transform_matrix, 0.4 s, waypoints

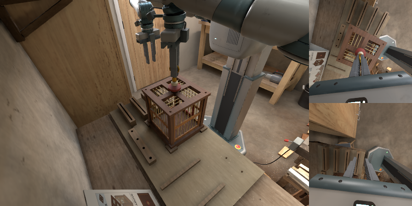R 470 -233 246, 0 0 -100, -100 -8 0, 32. L 536 110 336, 0 0 -100, -80 -60 0, 5. Base. Camera 826 526 623, -31 -69 -65, -87 48 -9
right matrix: 0.075 -0.997 0.003 0.470 -0.997 -0.075 0.004 -0.233 -0.004 -0.003 -1.000 0.246; gripper: 0.032
left matrix: 0.603 -0.798 -0.002 0.536 -0.798 -0.603 0.002 0.110 -0.003 0.000 -1.000 0.336; gripper: 0.005
base: 0.000 0.000 0.000

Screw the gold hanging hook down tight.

right matrix: 0.075 -0.997 0.003 0.470 -0.997 -0.075 0.002 -0.233 -0.002 -0.003 -1.000 0.246
left matrix: 0.603 -0.798 -0.003 0.536 -0.798 -0.603 0.002 0.110 -0.003 0.001 -1.000 0.336; gripper: 0.054
